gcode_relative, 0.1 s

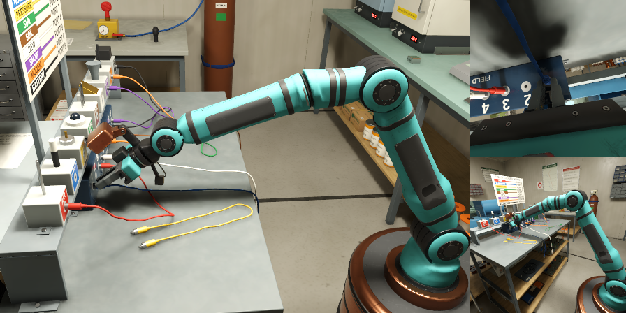R 1082 -1 866, 81 2 -59, -3 100 0, 13. Base. Camera 842 980 1521, -10 -86 -51, -99 9 4

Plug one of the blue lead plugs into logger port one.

G91 G1 X0.4 Y0.1 Z-0.4 A0.0 B0.0 C0.0 S0.5
M100 (base) -0.4 0.1 0.0
